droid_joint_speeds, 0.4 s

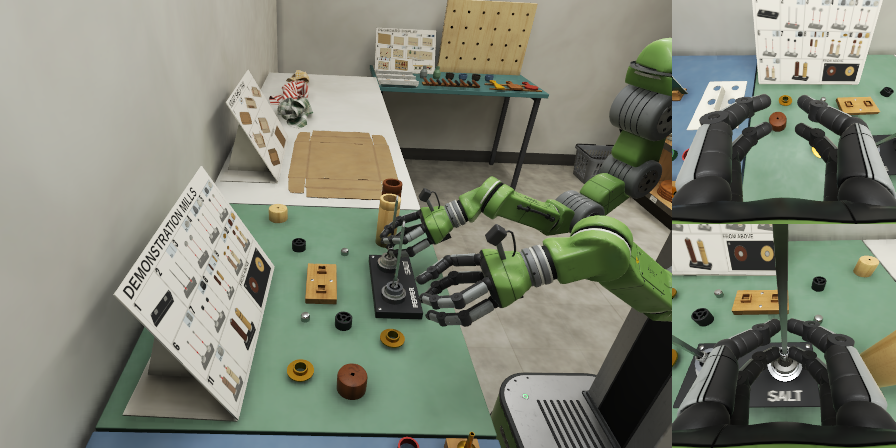R joints -21 -12 57 70 -3 -70 132, 672 -56 892, 86 -1 -51, -1 -100 1, 4, tips 18 -10 147, 18 10 146, -18 11 147, -18 -12 147. L joints 15 -24 85 64 41 -76 93, 661 276 1015, 89 -7 -44, -8 -100 0, 28, tips 18 22 147, 18 -22 146, -18 -22 147, -18 22 146. Torso joints 600. Base. Camera 845 821 1480, -4 -85 -52, -100 2 5

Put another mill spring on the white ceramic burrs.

[0.00, 0.00, -0.04, -0.02, -0.04, 0.07, 0.01, 0.81, 0.000, -0.030, 0.000, 0.000, 0.029, 0.000, 0.000, 0.031, 0.003, 0.000, -0.032, 0.002, 0.00, 0.00, 0.00, 0.00, 0.00, 0.00, 0.00, 0.78, 0.000, 0.000, 0.000, 0.000, 0.000, 0.000, 0.000, 0.000, 0.000, 0.000, 0.000, 0.000, 0.000, 0.000, 0.000, 0.000]
